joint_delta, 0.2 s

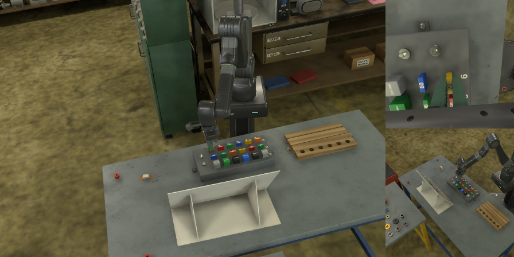R joints 13 42 85 0 54 63, 543 -181 79, 0 0 -100, -97 -24 0, 8. Torso joints 501. Base. Camera 1976 -102 1406, -76 -8 -64, -2 100 -9

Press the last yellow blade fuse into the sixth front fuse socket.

R500503503500495500492 B500500500
